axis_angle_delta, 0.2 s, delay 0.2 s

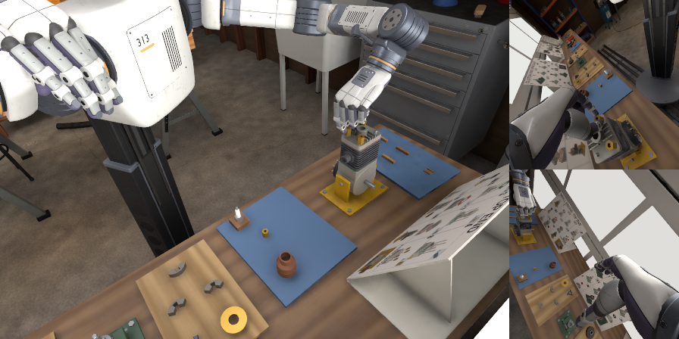R 293 -345 494, 0 0 -100, 100 0 0, 96, tips 15 -12 123, 21 106 124, 4 106 125, -13 107 122, -28 104 102. L 558 60 220, 0 0 -100, 56 83 0, 2, tips 17 -35 124, 16 -59 125, 7 -44 64, -10 -41 57, -22 -41 52. Base. Camera 659 -577 668, -37 65 -67, 91 41 -10

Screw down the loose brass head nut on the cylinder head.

right position: 0.0 0.1 0.0
left position: 0.0 0.0 0.0; rotation: 0.00 0.00 -1.00 1.0; gripper: 0.0; thumb: -0.1 -0.8 -0.2; index: 0.1 0.8 -0.2; middle: 0.0 -0.1 -0.1; ring: -0.1 -0.1 -0.1; little: 0.0 0.0 0.0
base: 0.0 0.0 0.0
